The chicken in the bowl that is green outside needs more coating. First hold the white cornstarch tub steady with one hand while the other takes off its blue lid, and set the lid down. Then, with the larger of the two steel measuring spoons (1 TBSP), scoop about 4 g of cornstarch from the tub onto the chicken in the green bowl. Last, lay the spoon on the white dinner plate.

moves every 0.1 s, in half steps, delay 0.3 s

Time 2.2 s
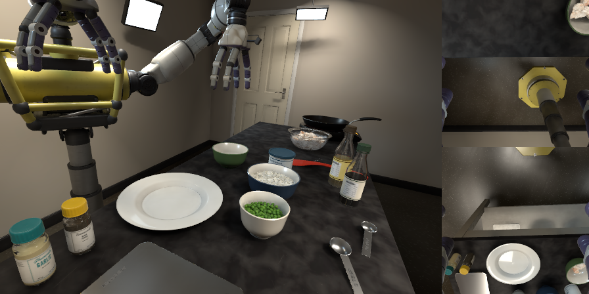C519 R392503420500600500547500588202t529383735i529616735m471616735r471384735e293443361 L515514501500600500453500412202t529617735i529383734m471383734r471617734e482445613

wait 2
L501500501
L506500503497502500500
L510500505496502501500e500508511
L512500508494502503500e498508515
L514498509493504504500e498510518
L518500511491504503500e501516524
L521500513490506501500e500520527
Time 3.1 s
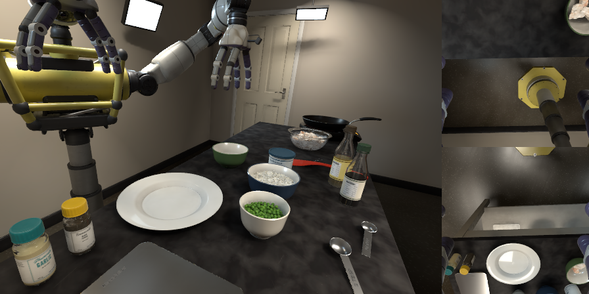C519 R392503420500600500547500588202t529383735i529616735m471616735r471384735e293443361 L516514501499600498452498412202t529617735i529383734m471383734r471617734e481446615

L524502514489506502500e500524530
L526502514487508504500e500528530
L531502515486508502500e500530533
L532504517484508501500e500534538
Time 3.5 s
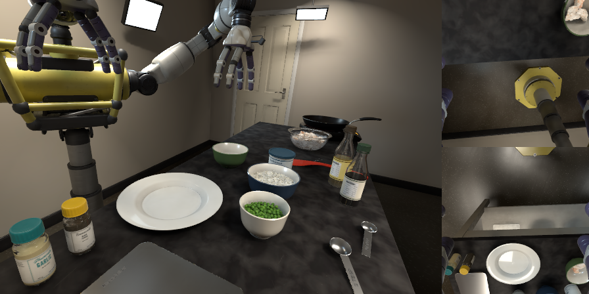C519 R392503420500600500547500588202t529383735i529616735m471616735r471384735e293443361 L520514503497600491448491415202t529617735i529383734m471383734r471617734e482450620

L532504517483508502500e502536537
L535506517482510501500e503540535
L539510516480512502500e503544535
L538512514479512501500e504546534
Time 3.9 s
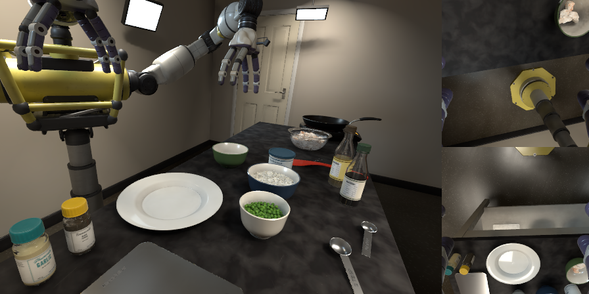C519 R392503420500600500547500588202t529383735i529616735m471616735r471384735e293443361 L526514506493598480443480420202t529617735i529383734m471383734r471617734e482458628

L538512511477512499500e504550534
L539514510477512496500e506554533
L542518507477514496500e507556529
L542522504477514496500e509558524
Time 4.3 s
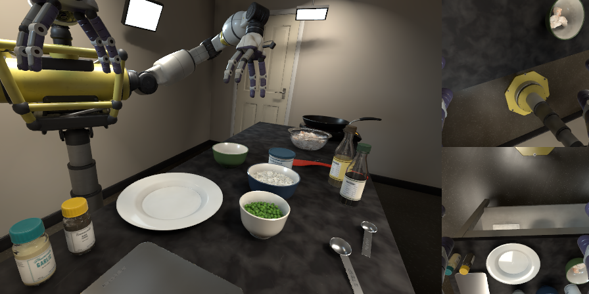C519 R392503420500600500547500588202t529383735i529616735m471616735r471384735e293443361 L534516508489593466436467430202t529617735i529383734m471383734r471617734e484469635

L541522500476514495500e511560520
L540524496475514493500e511564520
L540526490475516493500e514564515
L539528486475514493500e515562508
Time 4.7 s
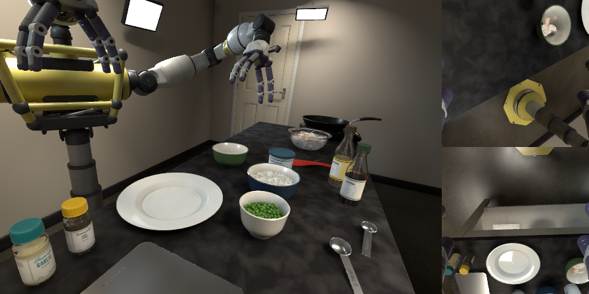C519 R392503420500600500547500588202t529383735i529616735m471616735r471384735e293443361 L542519509486586451429457444202t529617735i529383734m471383734r471617734e486482640

L539528480475514491500e515564505
L536528474476514489500e515564502
L535526470475514488500e520556492
L532528464475514488500e520558489
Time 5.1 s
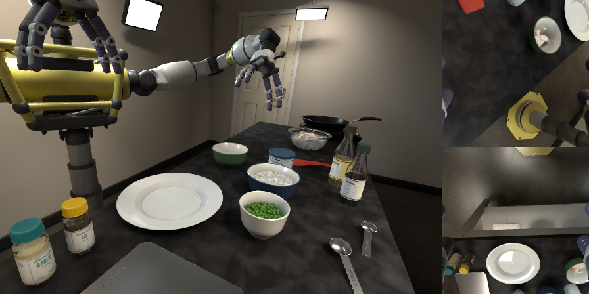C519 R392503420500600500547500588202t529383735i529616735m471616735r471384735e293443361 L550524506483576437421451463202t529617735i529383734m471383734r471617734e490496642

L530526459478514488500e519554485
L527524453476514486500e522546480
L526526449478512485500e522548480
L523522446478512485500
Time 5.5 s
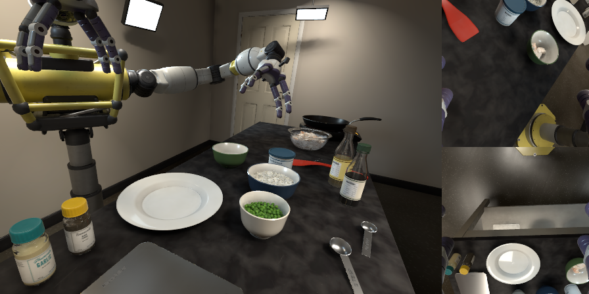C519 R392503420500600500547500588202t529383735i529616735m471616735r471384735e293443361 L558529499480565427413453482202t529617735i529383734m471383734r471617734e495510639

L520518446481510485500
L516518444481510485500e519534474
Re500498500 L515516440481510485500e519528471
L513512438481510485500e519522471
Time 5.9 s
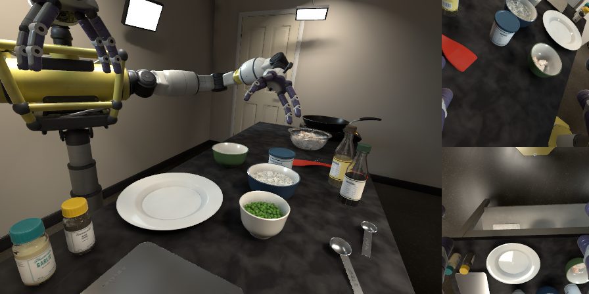C519 R392503420500600500547500588202t529383735i529616735m471616735r471384735e293443361 L562534488477555419408461499202t529617735i529383734m471383734r471617734e500521633

L511508435482510484500e521524464
L508510432484510482500e521520464
L508510441486508485500e517514468
L505504446486506488500
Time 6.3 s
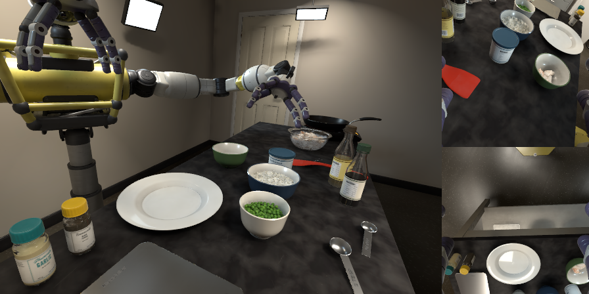C519 R392503420500600500547500588202t529383735i529616735m471616735r471384735e293443361 L565536475475546415405472512202t529617735i529383734m471383734r471617734e505528625

L502502449488504487500
L500502450489504488500e511510476
L499500455490504490500e511506476
L500498459490504490500e512502475
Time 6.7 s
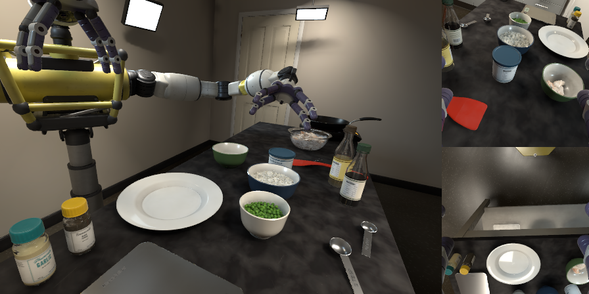C519 R392503420500600500547500588202t529383735i529616735m471616735r471384735e293443361 L566537463473540412404484522202t529617735i529383734m471383734r471617734e509532617

L500500465493504490500e506502483
L500498470495504491500e506502483
L498500474496502493500e505502487
L499500479496500496500
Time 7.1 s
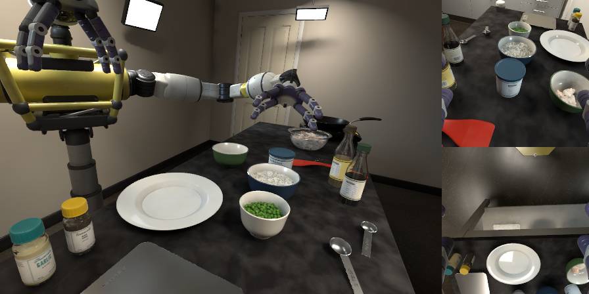C519 R392503420500600500547500588202t529383735i529616735m471616735r471384735e293443361 L566537453473536411404494527202t529617735i529383734m471383734r471617734e511533611

L499500484496500496500
hold
L499500496
L499500499
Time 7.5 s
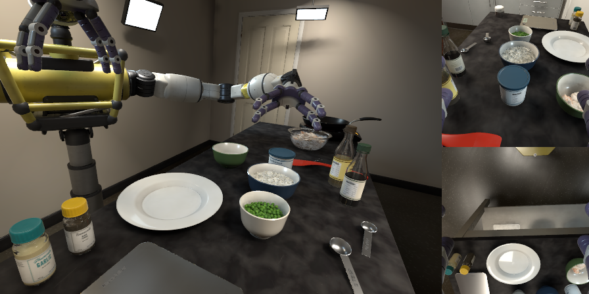C519 R392503420500600500547500588202t529383735i529616735m471616735r471384735e293443361 L566537448473535410404499529202t529617735i529383734m471383734r471617734e512534609

hold
hold
Rt500508500i500492500m500492500r500508500 L501504501t500492500i500509500m500509500r500492500
Rt500512500i500488500m500488500r500512500 L500510500t500488500i500512500m500512500r500488500
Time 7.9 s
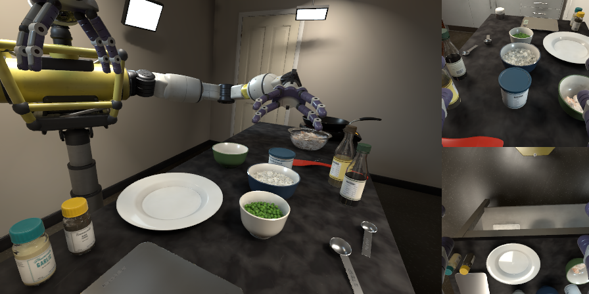C519 R392503420500600500547500588202t529383735i529616735m471616735r471384735e293443361 L566537447473534410404500529202t529617735i529383734m471383734r471617734e512534609

Rt500511500i500489500m500489500r500511500 L500518500t500489500i500511500m500511500r500489500
Rt500507499i500490499m500490499r500510499 L500524500500502500500t500492500i500511500m500511500r500489500
Rt500505500i500489500m500489500r500511500 L501528501t500494500i500511500m500511500r500489500
Rt500506500i500489500m500489500r500511500 L500530500t500495500i500511500m500511500r500489500
Rt500507500i500488500m500488500r500512500 L500530500t500494500i500511500m500511500r500489500
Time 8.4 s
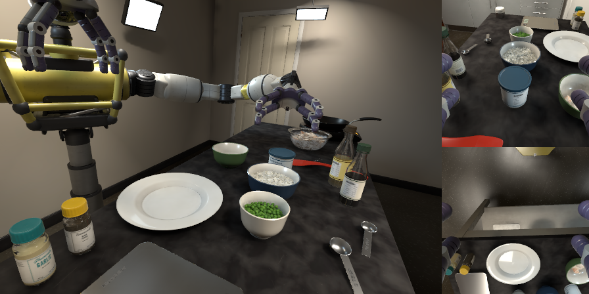C519 R392503420500600500547500588181t529396735i529603735m471603735r471397735e293443361 L566539447473534410404500529181t529604735i529397735m471397735r471604735e512535609

Rt500508500i500489500m500489500r500511500 L499528499t500493500i500511500m500511500r500489500
Rt500508500i500489500m500489500r500511500 L499526499t500492500i500511500m500511500r500489500
Rt500508500i500488500m500488500r500512500 L497526497t500491500i500511500m500511500r500489500
Rt500509500i500488500m500488500r500512500 L499524496t500491500i500511500m500511500r500489500
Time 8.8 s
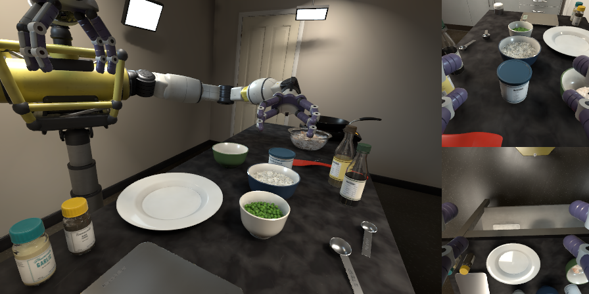C519 R392503420500600500547500588157t529405735i529588735m471588735r471412735e293443361 L566545447472534410404500530158t529595735i529411735m471411735r471589735e512536609

Rt500509500i500488500m500488500r500512500 L500522494t500491500i500512500m500512500r500488500
Rt500510500i500495500m500495500r500505500 L499522493t500491500i500512500m500512500r500488500
Rt500510500i500495500m500495500r500505500 L497522494t500491500i500505500m500505500r500490500
Rt500510500 L497520494t500490500i500505500m500505500r500495500
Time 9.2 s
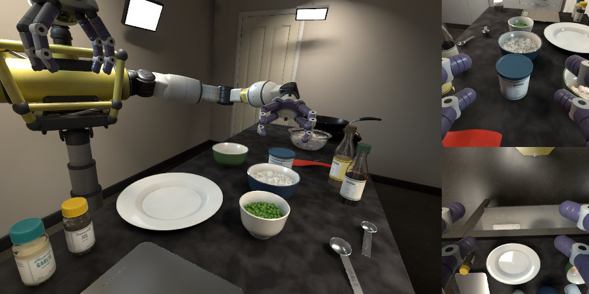C519 R392503420500600500547500588131t529417735i529573735m471573735r471427735e293443361 L566551446472534410404500530132t529584735i529426735m471426735r471575735e511538609

Rt500499500i500497500m500497500r500503500 L499520496t500490500i500504500m500504500r500497500e500498500
Rt500507500i500486499m500486499r500514499 L497520494t500490500
Rt500502500i500497500m500497500r500503500 L499520493t500496499i500509499m500509499r500491499
Rt500511499i500490499m500490499r500510499 L499522493t500497500i500501500m500501500r500499500
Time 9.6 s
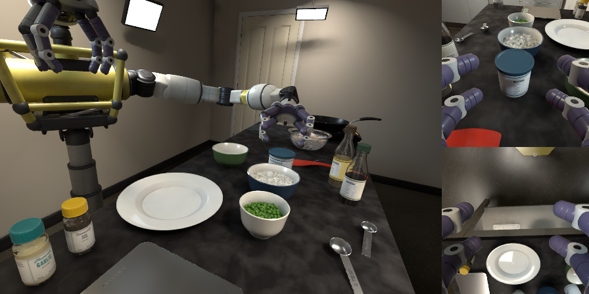C519 R392503420500600500547500588114t529428735i529568735m471568735r471432735e293443361 L565555445472534410404500530113t529573735i529434735m471434735r471564735e511539609

Rt500501500i500507500m500507500r500493500 L500522494r500502500
L499520496
L497518497
L499514496i500499500m500499500
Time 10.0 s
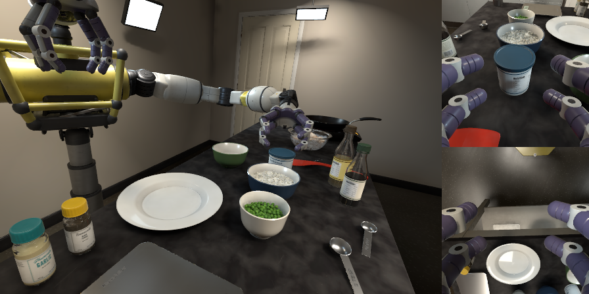C519 R392503420500600500547500588097t529436734i529558734m471558734r471442734e293443361 L565560444472534410405500530098t529564735i529440734m471440734r471560734e512540608

L499510496
L499504499
hold
hold
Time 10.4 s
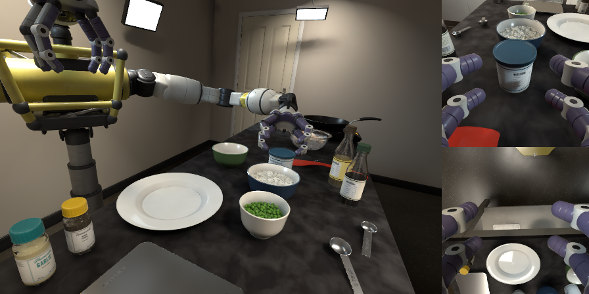C519 R392503420500600500547500588107t529433735i529566734m471566734r471434734e293443361 L565563443472534410404500530099t529563735i529438735m471438735r471563734e512541608

hold
L499504493
L496512487
L492522474
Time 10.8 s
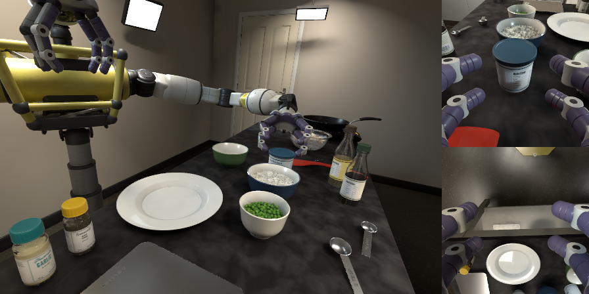C519 R392503420500600500547500588107t529433735i529566734m471566734r471434734e293443361 L564563443472534410404500530099t529563735i529438735m471438735r471563734e512541608

L490528466
L487528460
L487526460
L489522461
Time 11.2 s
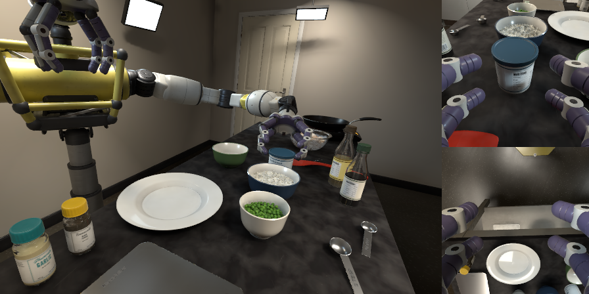C519 R392503420500600500547500588107t529433735i529566734m471566734r471434734e293443361 L563566439472534410405500530100t529563735i529438735m471438735r471563734e512542606

L490520463
L490516466
L490514469500498500500
L492510477
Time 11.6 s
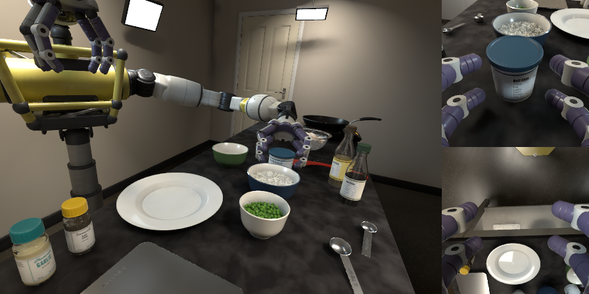C519 R392503420500600500547500588107t529433735i529566734m471566734r471434734e293443361 L561572430472534410405500530100t529563735i529438735m471438735r471563734e513547599

L495508483
Le501496499
hold
hold
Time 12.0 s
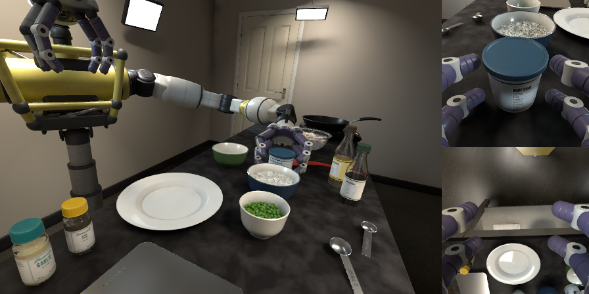C519 R392503420500600500547500588107t529433735i529566734m471566734r471434734e293443361 L559575424472534410404500529100t529563735i529438735m471438735r471563734e514549596

hold
Lt500494500i500506500m500506500r500494500
Lt500488500i500512500m500512500r500488500
Lt500488500i500512500m500512500r500488500
Lt500488500i500512500m500512500r500488500
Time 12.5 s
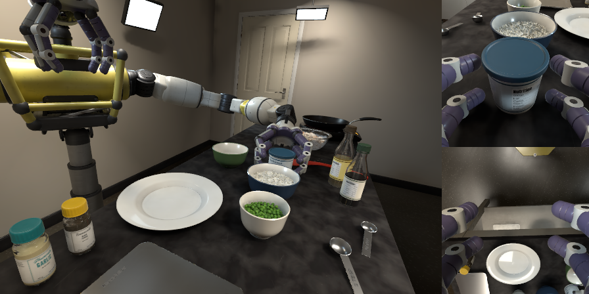C519 R392503420500600500547500588107t529433735i529566734m471566734r471434734e293443361 L559575424473534410404500529099t529563735i529438735m471438735r471563734e514548596

Lt500496499i500506499m500505499r500495499
Lt500488496i500519495m500515496r500485496
Lt500480494i500531492m500526493r500475493
Lt500477494i500532491m500527492r500473493
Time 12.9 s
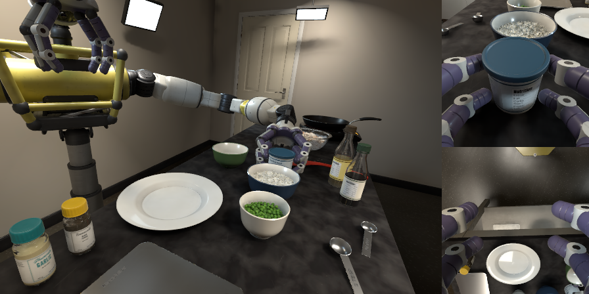C519 R392503420500600500547500588107t529433735i529566734m471566734r471434734e293443361 L559575424473534410404500529077t529551735i529448735m471451735r471548735e514548596

hold
hold
R511502500500498497500e497486511 L500490500r500475493
R526502498497498494500e494472522 L500478500m500526493
R547504497496496490500e506478521 L500462500
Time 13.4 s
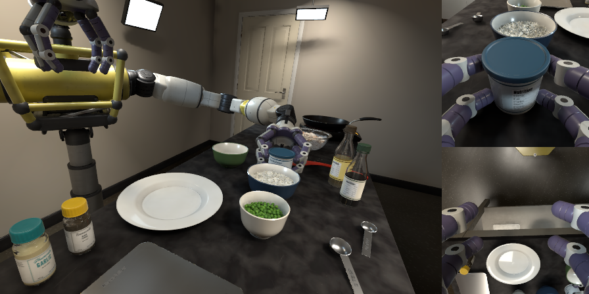C519 R392503420500600500547500588107t529433735i529566734m471566734r471434734e293443361 L559575424473534410404500529075t529550734i529449734m471454733r471546733e514548596

R565506497495494486500e518494513 L499450501
R578510493494492481500 L492442497i500532492m500520495r500479495
R584510493494490479500 L480438496
R587508493494490479500 L462436492
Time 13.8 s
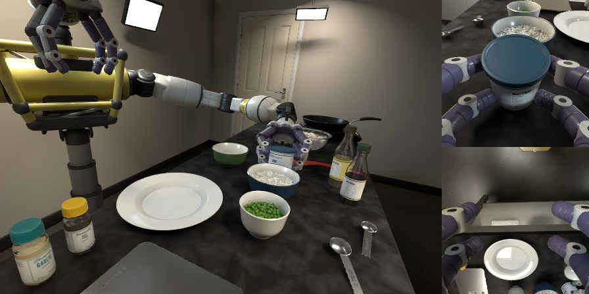C519 R400504419505600498545499589107t529433735i529566734m471566734r471434734e295439365 L559569424473534410404500529074t530550734i529450734m471457733r471543733e515546596

R585510495492492477500 L447440490
R585510495492492477500 L433454486t500480495i500531492m500519495r500480495
R586510496494492476500 L423464485
R587510493494492476500 L419484483
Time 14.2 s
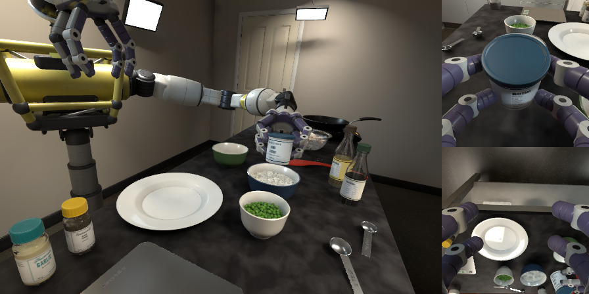C519 R417506418516599495539498592107t529433735i529566734m471566734r471434734e302441367 L553557423473535410404500529074t530549734i529450734m471458733r471543733e515542599

R585510492494492476500 L413494483497502500500t500481495i500530492m500518495r500482495e495488521
R585510495492490477500 L409498481
R587510493492490477500 L410496483
R587510493494492476500 L412498481
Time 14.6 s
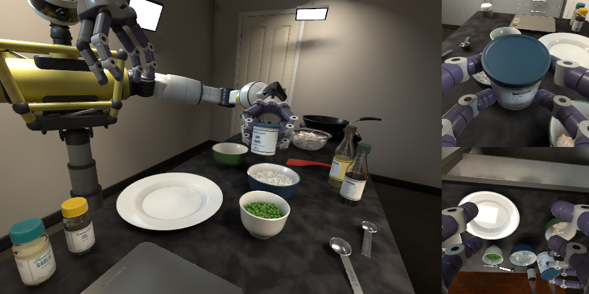C519 R436508416530595492533498594107t529433735i529566734m471566734r471434734e309444368 L537551419474535410404500528074t530549734i529449734m471457733r471543733e514538603

R587510493492492474500 L409500481t500479495i500531492m500519495r500480495
R585510492492492474500 L413500483
R587510493494490476500e527534491 L420498484
R587512493494490479500e530538491 L440498488
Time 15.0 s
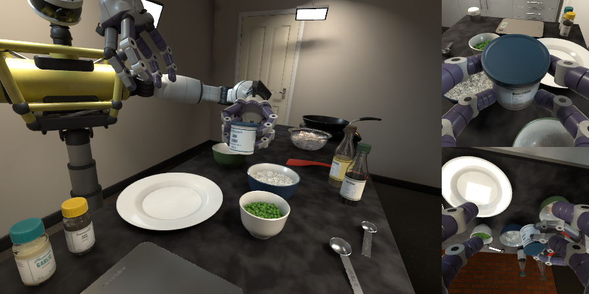C519 R455510415542590491526498597107t529433735i529566734m471566734r471434734e316448370 L518550415474534410404501528075t530550734i529449734m471457733r471543733e513537605

R582512492494492479500 L459500491
R578514493495496483500
R571518491498498486500 L494500500
R570522490
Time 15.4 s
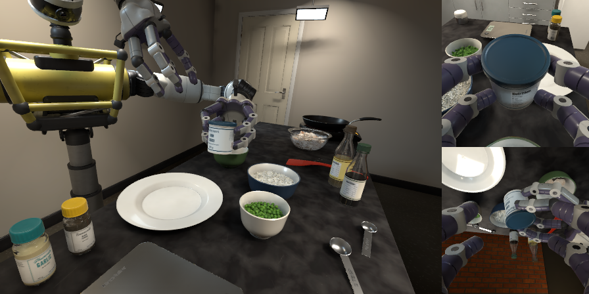C519 R473512413554584490519500598107t529433735i529566734m471566734r471434734e324455370 L504550412474534410404501528075t530550734i529449734m471458733r471543733e513536605

R563524488
R560522491
R554520491
R540516493
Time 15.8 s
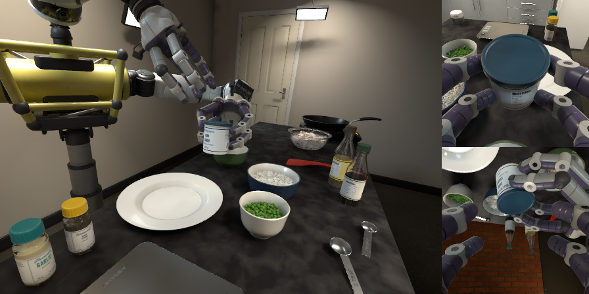C519 R488516411559580490517500599107t529433735i529566734m471566734r471434734e333461373 L502550412473534410404500529075t530550734i529449734m471458733r471543733e514537604

R526508495 L500500500m500518496r500481496
R511502498
hold
hold
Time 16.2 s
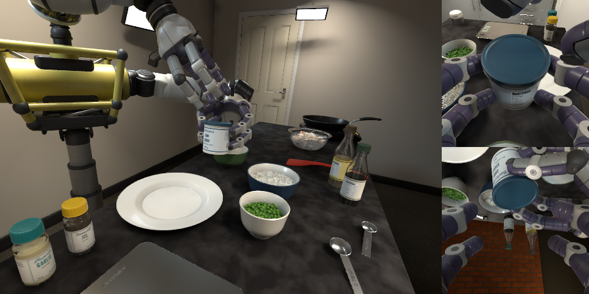C519 R498520409559580490517500599107t529433735i529566734m471566734r471434734e339465377 L502550412473534410404500529075t530550734i529449734m471457733r471543733e514537604

R500500500 Lt500480495i500530492r500482495
Ri500499500m500499500r500501500
R503502497t500504500i500494500m500494500r500506500 L499500501503496500500
R506506497t500503500i500498500m500498500r500502500 L497498500506492500500
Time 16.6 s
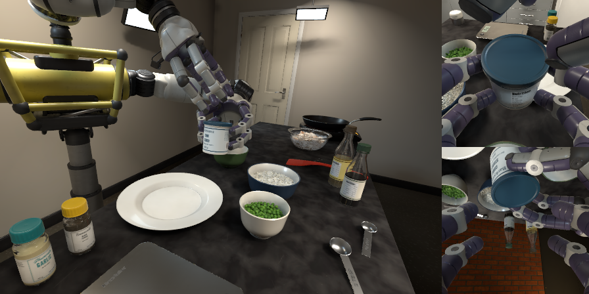C519 R499520409560579490517500598107t529433735i529566734m471566734r471434734e339465377 L502550412473534410404500529075t530550734i529449734m471457733r471543733e514537604

R510510496t500505500i500493500m500493500r500507500 L493496501507484499500
R514512495500500503500t500501500i500501500m500501500r500499500 L491494503510478499500
R517516495t500499500 L488494505513474499500
R519516496 L491492505514474498500m500517496
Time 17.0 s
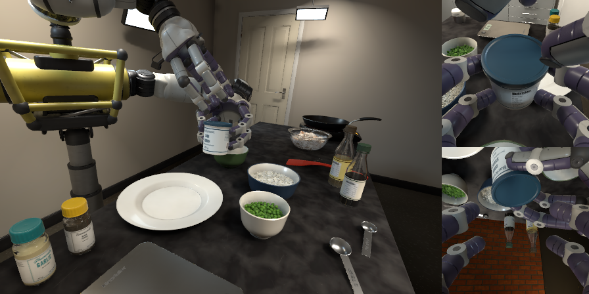C519 R500520409560579490517500598101t529436735i529563734m471563734r471437734e340466377 L502550412476536410403500525075t530550734i529449734m471457733r471543733e514534605

R514518495499500501500t500499500 L490494504514474498500
R512518495 L491492503511476498500e508484482
R508522500 L494494503509482497500
R504524502 L497496500507488499500
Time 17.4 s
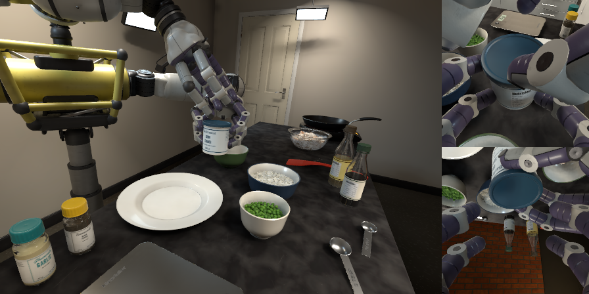C519 R504524408559580490517500599101t529436735i529563734m471563734r471437734e343469379 L501549413493544411400499507075t530550734i529449734m471457733r471543733e514530604

R501522501 L497498500
R500522500
R499520501
R500518503
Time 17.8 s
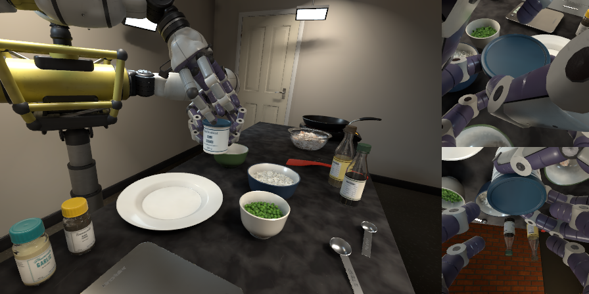C519 R505528408558581490517500599101t529436735i529563734m471563734r471437734e345471379 L500548413505550413400500494075t530550734i529449734m471457733r471543733e515529600

R500512500
R500508500
hold
hold
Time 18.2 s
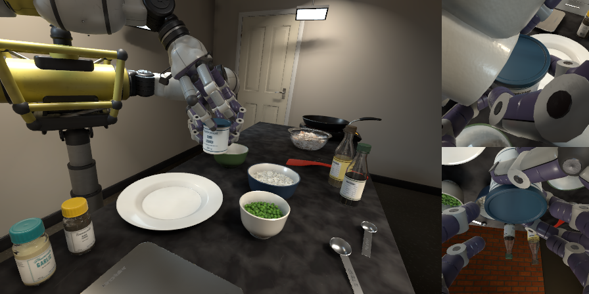C519 R505532408559580489517501598101t529436735i529563734m471563734r471437734e345472379 L500548413505550413400500495075t530550734i529449734m471457733r471543733e515529600

hold
R499502501500502497500m500501501
R496502504499504493500t500506500i500494501m500494501r500506501
Rt500512500i500488500m500488500r500512500
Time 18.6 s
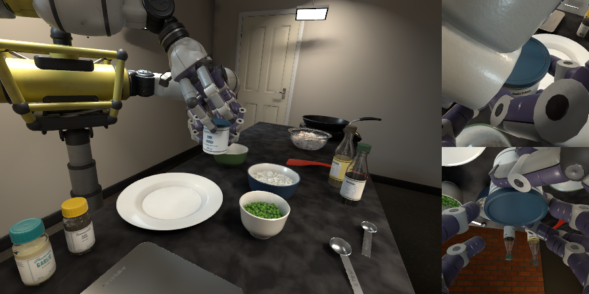C519 R505533408559580490517500599101t529436735i529563734m471563734r471437734e344472378 L500548413504550413400499495075t530550734i529449734m471457733r471543733e515529601

Rt500512500i500488500m500488500r500512500
R501500499500500500500t500499500i500488500m500488500r500512500
Rt500504499i500493499m500496499r500504499
Rt500515497i500481496m500486496r500514497
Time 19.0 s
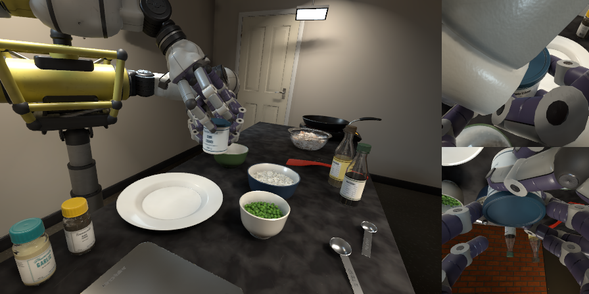C519 R505533408561578488519500598087t529444735i529556735m471553735r471447734e343471377 L500548413504550413400500495075t530550734i529449734m471457733r471543733e515529601

Rt500525495i500471493m500476493r500524493 Li501530492r501483496
Rt500527494i500467492m500475493r500525493
Rt500529494i500462491m500481495r500519495
Rm500491498r500509498
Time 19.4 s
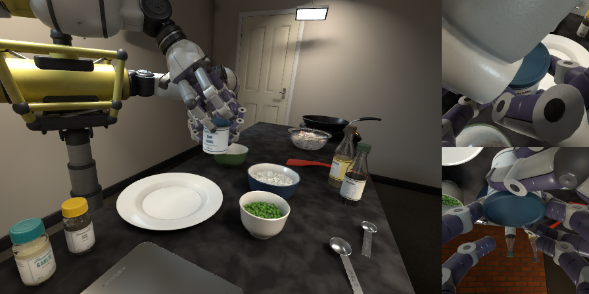C519 R505533408561578488519500598085t530444735i529554735m471536731r471464731e343471377 L500548413505550413400500495075t530550734i529449734m471457733r471543733e515529600

Rm500497500r500503500
hold
hold
R500498500t500527494i500464491m500502501r500498501
